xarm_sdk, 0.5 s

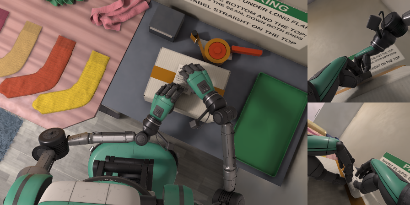R 501 -220 159, 44 36 -83, 66 50 56, 12, tips 15 34 124, 21 60 125, 4 60 125, -12 61 122, -27 63 109. L 443 -206 162, 73 -52 -45, -48 10 -87, 0, tips 15 -41 124, 21 -54 125, 4 -54 125, -13 -55 121, -27 -51 109. Base. Camera 269 -131 1199, 12 2 -99, 8 -100 -1
right.set_servo_cartesian([501.0, -220.4, 159.0, 145.6, -0.9, 127.7])
right.set_gripper_position(102)
right.move_thumb(15.4, 33.7, 124.0)
right.move_index(20.9, 60.3, 125.2)
right.move_middle(4.1, 60.3, 125.1)
right.move_ring(-12.0, 61.2, 121.6)
right.move_little(-27.4, 63.2, 109.3)
left.set_servo_cartesian([443.4, -206.2, 162.2, -117.4, -10.1, -120.3])
left.set_gripper_position(0)
left.move_thumb(14.9, -40.7, 124.4)
left.move_index(21.2, -53.6, 124.8)
left.move_middle(3.8, -54.3, 125.3)
left.move_ring(-12.5, -54.9, 121.5)
left.move_little(-27.3, -51.1, 109.4)
base.move(0.0, 0.0, 0.0)

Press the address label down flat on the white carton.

right.set_servo_cartesian([500.7, -220.6, 151.4, 145.7, -0.9, 127.8])
right.set_gripper_position(119)
right.move_thumb(14.7, 31.5, 125.0)
right.move_index(21.2, 60.1, 124.8)
right.move_middle(3.9, 60.3, 124.9)
right.move_ring(-12.0, 61.1, 121.6)
right.move_little(-27.4, 63.1, 109.3)
left.set_servo_cartesian([443.1, -206.1, 162.5, -117.4, -10.2, -120.3])
left.move_thumb(15.3, -42.4, 124.2)
left.move_index(21.0, -51.9, 124.1)
left.move_middle(3.8, -53.7, 125.1)
left.move_ring(-12.1, -55.0, 121.9)
base.move(0.1, 0.0, 0.0)
